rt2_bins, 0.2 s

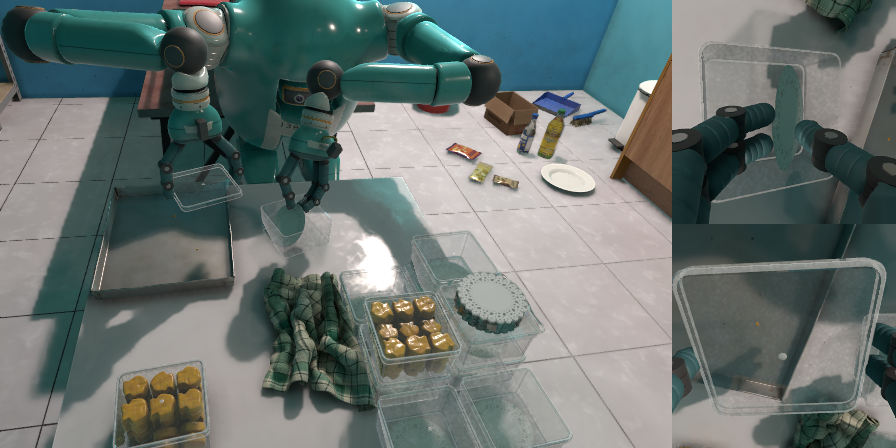R 435 -288 129, 10 2 -99, -24 97 0, 108, tips 0 -64 146, 12 61 147, -12 61 147. L 469 -115 81, 36 -30 -89, 17 -91 38, 13, tips 0 16 146, 12 -14 147, -12 -15 147. Camera 1214 -335 642, -73 30 -62, 32 94 7

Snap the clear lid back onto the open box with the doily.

0 128 128 128 128 128 128 68 128 128 128 128 128 128 128 128 128 124 134 146 128 128 128 228 128 128 128 128 128 128 128 128 128
